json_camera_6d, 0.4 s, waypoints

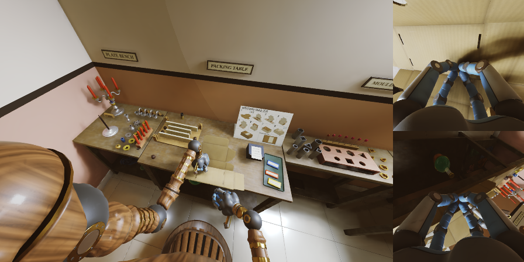R 134 415 858, -44 1 90, -33 -93 -15, 10, tips 0 -15 179, 15 0 179, 0 15 179, -15 0 179. L 52 287 1017, 23 68 70, -84 51 -22, 11, tips 0 15 178, 15 0 178, 0 -16 179, -15 1 179. Base. Camera 1755, 0 -66 -75
{"right": {"position": [0.134, 0.415, 0.858], "rotation": [-0.835, 0.365, -0.410, -0.333, -0.931, -0.151], "gripper": 0.010, "thumb": [0.000, -0.015, 0.179], "index": [0.015, 0.000, 0.179], "middle": [0.000, 0.015, 0.179], "ring": [-0.015, 0.000, 0.179]}, "left": {"position": [0.052, 0.287, 1.017], "rotation": [0.499, 0.533, -0.683, -0.835, 0.505, -0.216], "gripper": 0.011, "thumb": [0.000, 0.015, 0.178], "index": [0.015, 0.000, 0.178], "middle": [0.000, -0.016, 0.179], "ring": [-0.015, 0.001, 0.179]}, "base": [0.000, 0.000, 0.000]}

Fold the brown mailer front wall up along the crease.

{"right": {"position": [0.220, 0.418, 0.850], "rotation": [-0.808, 0.330, -0.487, -0.329, -0.940, -0.092], "gripper": 0.010, "thumb": [0.000, -0.015, 0.179], "index": [0.015, 0.000, 0.179], "middle": [0.000, 0.015, 0.179], "ring": [-0.015, 0.000, 0.179]}, "left": {"position": [0.064, 0.292, 0.995], "rotation": [0.503, 0.495, -0.708, -0.808, 0.561, -0.182], "gripper": 0.065, "thumb": [0.000, 0.056, 0.184], "index": [0.030, 0.000, 0.178], "middle": [0.000, -0.030, 0.179], "ring": [-0.064, -0.004, 0.185]}, "base": [0.000, 0.000, 0.000]}
